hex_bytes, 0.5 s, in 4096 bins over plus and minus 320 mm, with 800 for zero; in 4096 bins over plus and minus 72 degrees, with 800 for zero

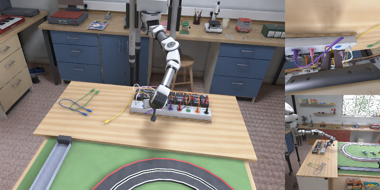R 65 798 1009, -13 70 70, -98 0 -18, 11. Base. Camera 890, 1 58 81, 100 -2 0

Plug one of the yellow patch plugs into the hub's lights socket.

7AB7C687F800800800FFF800800800
